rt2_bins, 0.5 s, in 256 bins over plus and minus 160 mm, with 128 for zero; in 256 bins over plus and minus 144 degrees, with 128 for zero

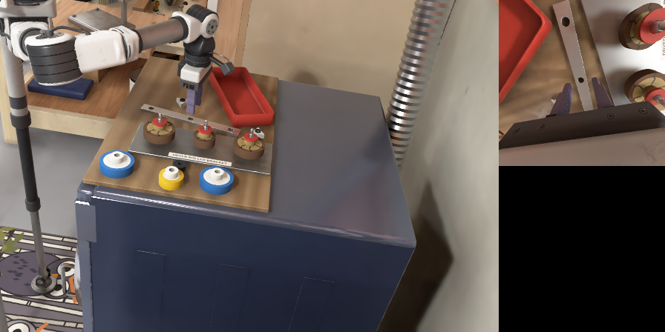R 662 -29 67, 1 0 -100, -19 -98 0, 38. Base. Camera 784 -1221 773, 3 81 -59, 99 7 15

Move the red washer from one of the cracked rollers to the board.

0 193 78 165 128 128 133 151 128 128 128
